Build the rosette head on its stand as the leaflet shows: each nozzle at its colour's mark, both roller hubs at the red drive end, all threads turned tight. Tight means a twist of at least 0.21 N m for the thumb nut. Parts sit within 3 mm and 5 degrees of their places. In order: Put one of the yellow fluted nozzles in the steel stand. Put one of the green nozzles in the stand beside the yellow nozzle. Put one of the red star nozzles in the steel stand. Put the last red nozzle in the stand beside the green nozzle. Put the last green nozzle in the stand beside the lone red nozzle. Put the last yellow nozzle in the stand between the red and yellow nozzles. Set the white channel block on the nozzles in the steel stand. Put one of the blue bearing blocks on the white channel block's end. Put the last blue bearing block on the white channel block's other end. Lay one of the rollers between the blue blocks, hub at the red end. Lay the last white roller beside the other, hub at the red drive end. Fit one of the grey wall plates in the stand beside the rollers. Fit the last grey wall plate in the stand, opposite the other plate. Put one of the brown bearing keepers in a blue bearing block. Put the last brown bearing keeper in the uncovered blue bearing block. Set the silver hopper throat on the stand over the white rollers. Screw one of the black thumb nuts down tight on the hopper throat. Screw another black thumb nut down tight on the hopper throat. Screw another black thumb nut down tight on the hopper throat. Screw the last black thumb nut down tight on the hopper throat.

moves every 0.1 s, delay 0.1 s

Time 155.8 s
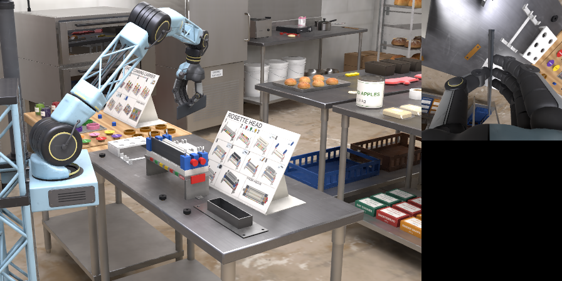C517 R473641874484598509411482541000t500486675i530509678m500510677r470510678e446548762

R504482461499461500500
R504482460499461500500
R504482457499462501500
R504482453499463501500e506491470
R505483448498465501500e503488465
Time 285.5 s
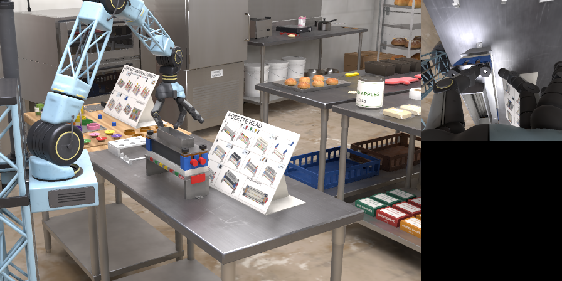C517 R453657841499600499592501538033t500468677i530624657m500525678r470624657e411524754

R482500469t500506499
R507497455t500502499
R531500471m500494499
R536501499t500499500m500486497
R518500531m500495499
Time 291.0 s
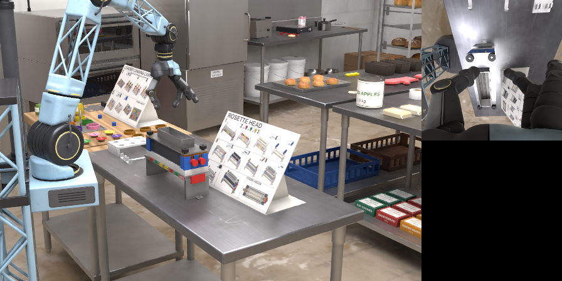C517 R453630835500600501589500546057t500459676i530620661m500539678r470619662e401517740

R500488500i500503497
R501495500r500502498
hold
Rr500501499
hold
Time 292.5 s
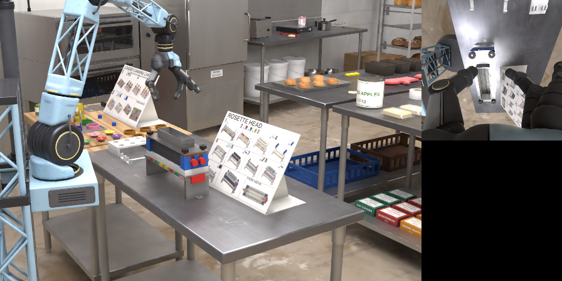C517 R454625835500600500589500546059t500458676i530624657m500540678r470625657e401517739

done
